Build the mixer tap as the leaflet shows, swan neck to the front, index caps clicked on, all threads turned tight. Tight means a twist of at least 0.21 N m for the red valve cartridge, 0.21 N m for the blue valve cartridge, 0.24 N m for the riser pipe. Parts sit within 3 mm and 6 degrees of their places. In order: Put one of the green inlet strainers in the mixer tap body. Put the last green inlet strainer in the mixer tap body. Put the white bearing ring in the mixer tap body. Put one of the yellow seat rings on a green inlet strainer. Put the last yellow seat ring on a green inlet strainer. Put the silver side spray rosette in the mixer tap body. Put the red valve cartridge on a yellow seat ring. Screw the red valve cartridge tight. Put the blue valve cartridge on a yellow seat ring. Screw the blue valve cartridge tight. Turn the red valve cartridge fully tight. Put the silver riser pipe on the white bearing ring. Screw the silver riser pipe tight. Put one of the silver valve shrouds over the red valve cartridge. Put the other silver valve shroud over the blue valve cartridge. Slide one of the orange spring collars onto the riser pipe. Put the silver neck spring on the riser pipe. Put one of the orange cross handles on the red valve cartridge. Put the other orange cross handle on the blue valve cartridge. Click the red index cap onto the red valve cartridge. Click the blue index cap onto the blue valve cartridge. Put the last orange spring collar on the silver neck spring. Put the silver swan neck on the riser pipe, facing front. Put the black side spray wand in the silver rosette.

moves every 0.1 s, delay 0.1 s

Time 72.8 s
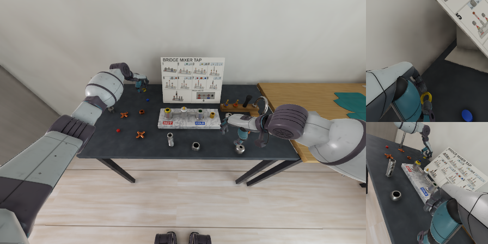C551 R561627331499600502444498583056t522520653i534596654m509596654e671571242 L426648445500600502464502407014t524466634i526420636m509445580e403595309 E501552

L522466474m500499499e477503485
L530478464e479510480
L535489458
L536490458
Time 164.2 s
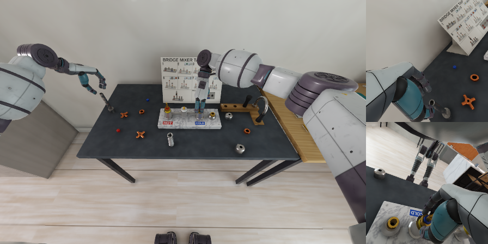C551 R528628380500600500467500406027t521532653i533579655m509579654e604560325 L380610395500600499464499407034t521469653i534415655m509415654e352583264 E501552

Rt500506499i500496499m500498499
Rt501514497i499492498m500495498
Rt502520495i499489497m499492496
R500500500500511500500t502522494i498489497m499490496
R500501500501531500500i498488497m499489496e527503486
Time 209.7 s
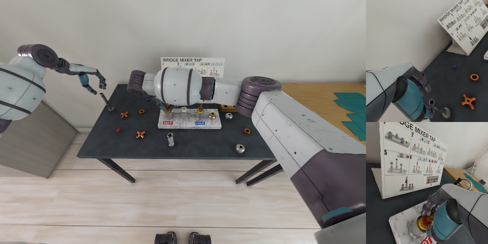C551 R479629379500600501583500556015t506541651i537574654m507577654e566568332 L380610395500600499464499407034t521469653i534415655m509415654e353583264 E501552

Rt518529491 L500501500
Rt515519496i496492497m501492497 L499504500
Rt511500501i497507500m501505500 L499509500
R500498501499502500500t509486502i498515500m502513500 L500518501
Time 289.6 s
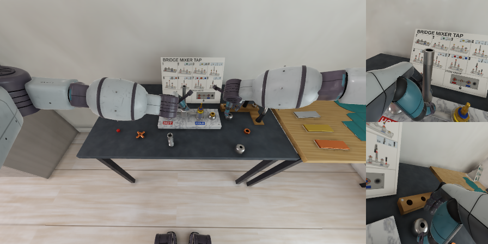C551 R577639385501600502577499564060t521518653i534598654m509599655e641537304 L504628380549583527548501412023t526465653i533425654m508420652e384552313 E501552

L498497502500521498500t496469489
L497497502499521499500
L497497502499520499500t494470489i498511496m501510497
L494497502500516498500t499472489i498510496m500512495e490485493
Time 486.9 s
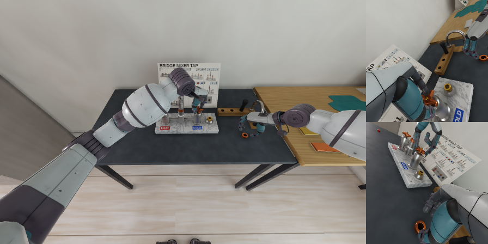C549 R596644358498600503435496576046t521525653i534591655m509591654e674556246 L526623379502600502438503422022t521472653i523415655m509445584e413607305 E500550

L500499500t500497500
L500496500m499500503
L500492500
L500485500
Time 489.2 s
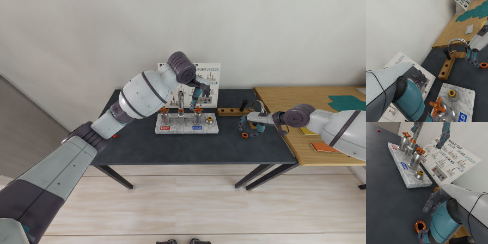C549 R596644358498600503435496576046t521525653i534591655m509591654e674556246 L526609379502600502438503422116t521511653i531373654m508377655e414601310 E500550

hold
hold
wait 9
L497501497t500493502i500505501m500502500
L493502492t500489502i500508501m500506500
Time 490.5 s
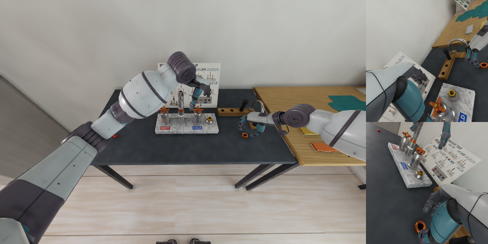C549 R596644358498600503435496576046t521525653i534591655m509591654e674556246 L525609379502600502438503422119t521514652i534371654m509370655e414601310 E500550

L486504485t500486502i500511501m500509500
L479505479t500488500i500511500m500510500
L472507471500499500500t500491500i500511500m500511500
L467509466t500492500i500510500m500511500
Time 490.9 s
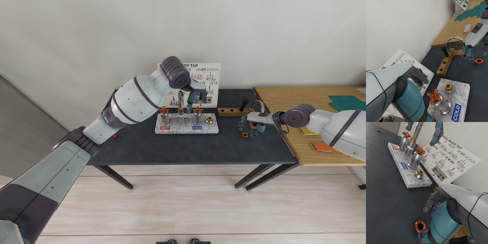C549 R596644358497600503435496576046t521525653i534591655m509591654e674556246 L520611373502600502438503422099t521500654i534383655m509378655e408603306 E500550

L463510463t500491500i500510500m500511500
L461510463t500490500i500511500m500511500
L461510463499499500500t500491500i500511500m500511500
L460510464t500492500i500511500m500511500e456497465
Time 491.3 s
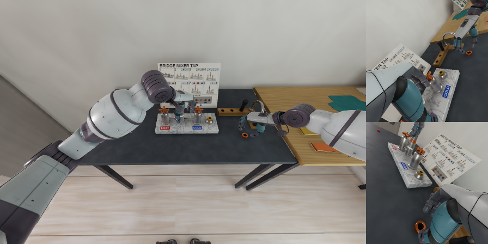C549 R596644358497600503435496576046t521525653i534591655m509591654e674556246 L503615356502600503438504421071t521487654i534398655m509394655e392607292 E500550

L459511466t500492500i500511500m500511500e454493462
L457512468499500501500t500492500i500511500m500511500
L456512469499499501500t500491500i500506500m500511500
L455512471t500490500i500506500m500506500
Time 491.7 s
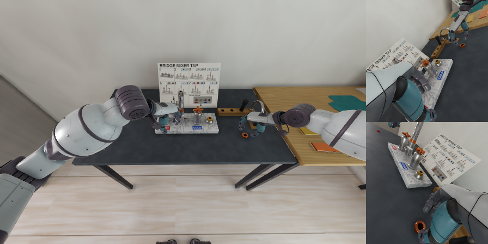C549 R596644358497600503435496576046t521525653i534591655m509591654e674556246 L486619341502600503439503421048t521478654i534411655m509408655e373605275 E500550

L453512474t500496500m500506500
L452513477t500496500
L451513481499499500500t500498499i500502499m500502499
L449513486t500494498i500503499m500503498
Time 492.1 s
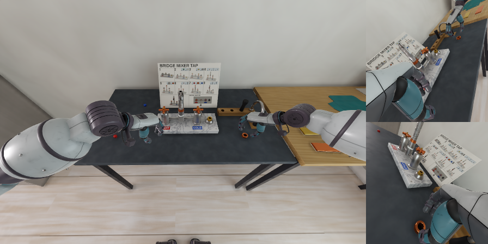C549 R596644358497600503435496576046t521525653i534591655m509591654e674556246 L469624331502600503440503420036t521472654i534415655m509414655e354595253 E500550

L448513494499499500500t500498500i500499500m500501500e465446457
L448514500i500499500
L449514509499499500500
L450513516
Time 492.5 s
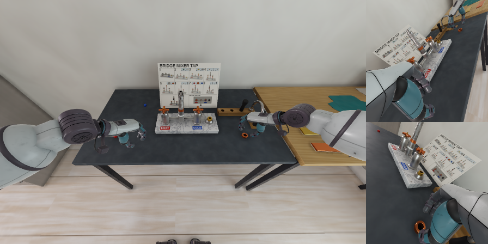C549 R596644358497600503435496576046t521525653i534591655m509591654e674556246 L444630327502600502441502419032t521468653i534416654m509416655e340573235 E500550

L452512523500499500500
L453511526
L454511528500499500500
L455511529
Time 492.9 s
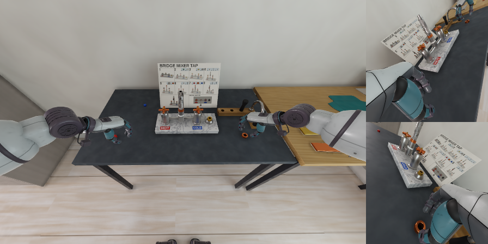C549 R596644358497600503435496576046t521525653i534591655m509591654e674556246 L424635336502600501442502419032t521469654i534416654m509416655e336561228 E500550

L456511528
L458511527500499501500
L465514522
L475517516
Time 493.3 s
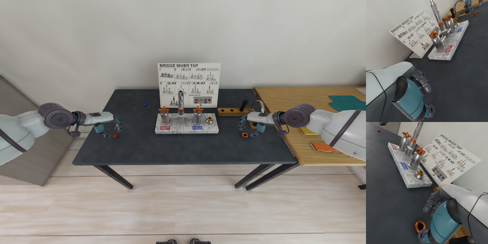C549 R596644358498600503435496576046t521525653i534591655m509591654e674556246 L407639347502600501443502418032t521469654i534416654m509416655e336561229 E500550

L487516508
L495512503
L499506500
hold
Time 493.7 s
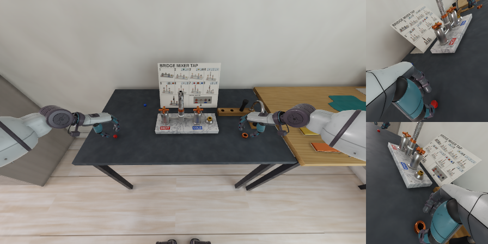C549 R596644358498600503435496576046t521525653i534591655m509591654e674556246 L400646351502600501443502418032t521469654i534416654m509416655e337565230 E500550

hold
hold
L500504500
L501509500
L501515500
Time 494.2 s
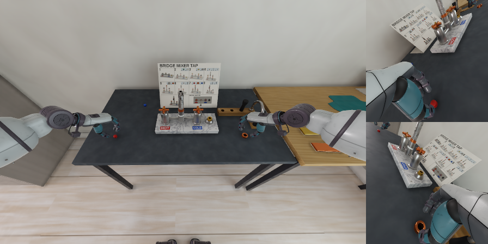C549 R596644358498600503435496576046t521525653i534591655m509591654e674556246 L400647351501600501443502418032t521469654i534416654m509416655e337565230 E500550

L500518500
L500517500
L500512500
L500506500
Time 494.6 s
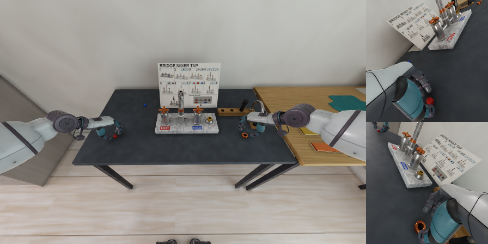C549 R596644358498600503435496576046t521525653i534591655m509591654e674556246 L400653351501600501443502418032t521469654i534416654m509416655e338569230 E500550

L500502500
Lt500495500i500502501m500504500
Lt500494500i500503501m500506500
Li500504500
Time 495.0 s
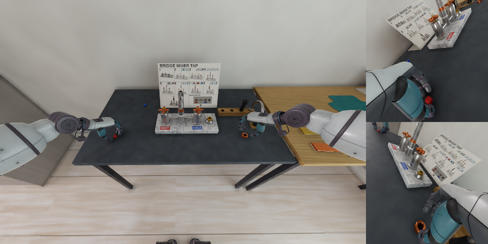C549 R596644358498600503435496576046t521525653i534591655m509591654e674556246 L400655351501600501443501418032t521468654i534416654m509416655e338570231 E500550

Lt500493500i500506500m500506500
Lt500493500i500506500m500506500
Lt500493499i500505500m500506500
Lt500492499i500506500m500506500
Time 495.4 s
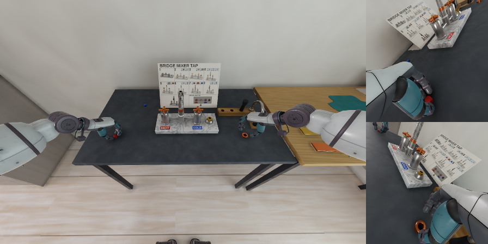C549 R596644358498600503435496576046t521525653i534591655m509591654e674556246 L400654351501600501443501418020t521463654i534422655m509424655e338570231 E500550

Lt500492499i500506500m500506500
Lt500498500i500506500m500501500
Lt500497499i500502499m500502499
Lt500492498i499503499m499504498
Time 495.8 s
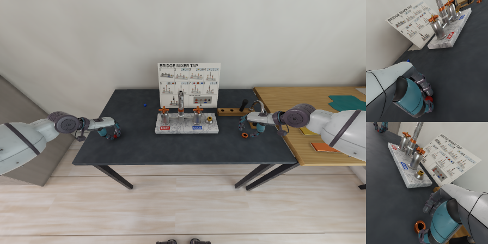C549 R596644358498600503435496576046t521525653i534591655m509591654e674556246 L400654351501600501443501418011t522460654i534428655m509429656e338570231 E500550

Lt501487496i499504498m499506497
Lt501485496i499506498m499507497
hold
Lt501486496i499507498
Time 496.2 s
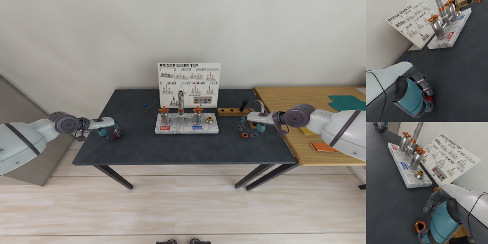C549 R596644358498600503435496576046t521525653i534591655m509591654e674556246 L400655351501600501443501418009t521458654i534428655m509430655e338570231 E500550

hold
hold
L500497500
L501491500
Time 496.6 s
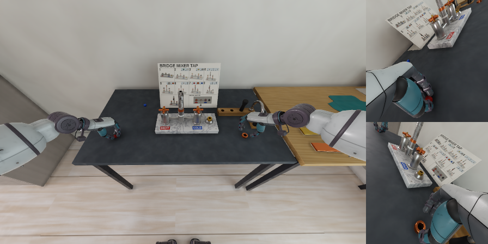C549 R596644358498600503435496576046t521525653i534591655m509591654e674556246 L400655351501600501443501418008t521458654i534429655m509430655e338570231 E500550

L505481502
L513474504
L526472508e503504511
L538474512e508515520
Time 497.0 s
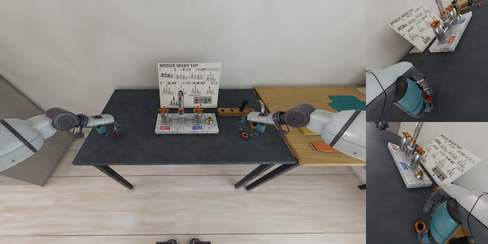C549 R596644358498600503435496576046t521525653i534591655m509591654e674556246 L403648352501600501443502418008t521458653i534429655m509430655e338568231 E500550

L544476515
L547476516
L547475516
L547475515
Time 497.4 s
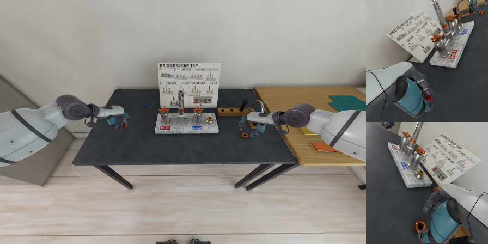C549 R596644357498600503435496576046t521525653i534591655m509591654e674556246 L418638357501600501443502418008t521458653i534429655m509430655e342577241 E500550

L546475515
L547475515
L547476515
L547476515
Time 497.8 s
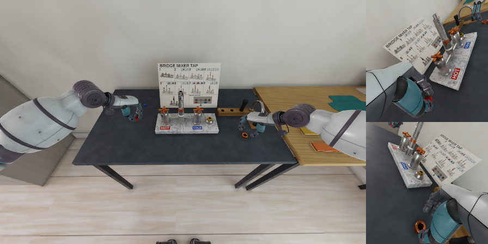C549 R596644358498600503435496576046t521525653i534591655m509591654e674556246 L440626365501600501443502418008t521458653i534429655m509430655e352587256 E500550

L547475515
L547475515e530507542
L546476515
L543479514
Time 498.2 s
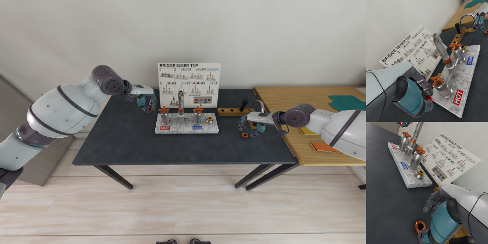C549 R596644358498600503435496576046t521525653i534591655m509591654e674556246 L460616371501600501443501418008t521458653i534429655m509430655e364592274 E500550

L534492511
L522506507
L510512503
L503512501501500499500t502487496i498507497
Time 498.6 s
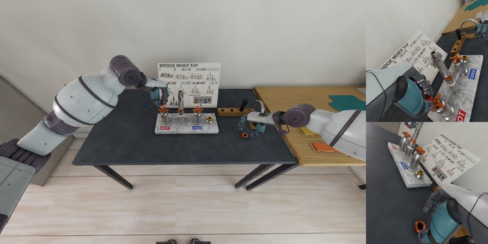C549 R596644357498600503435496576046t521525653i534591655m509591654e674556246 L474612377501600501443501418008t521458653i534429655m509430655e374594286 E500550

L499507500
hold
hold
Lt501490497i498506498m500504498
